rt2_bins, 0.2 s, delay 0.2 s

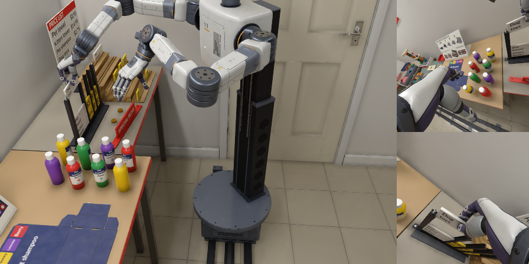R 659 -321 1073, 1 -6 -100, 81 -58 4, 2, tips 15 38 124, 23 56 126, 7 56 125, -9 40 61, -20 38 55. L 502 13 1148, 0 0 -100, -100 0 0, 96, tips 15 12 123, 21 -106 124, 4 -106 125, -13 -107 122, -28 -104 102. Base. Camera 884 1160 1855, -40 -69 -61, -86 52 -2

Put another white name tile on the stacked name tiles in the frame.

0 128 128 109 128 128 128 255 128 128 128 128 128 128 128 128 128 128 128 128 128 128 128 128 128 128 128 128 128 0 128 128 128 128 128 128 128 128 128 128 128 128 128 128 128 128 128 128
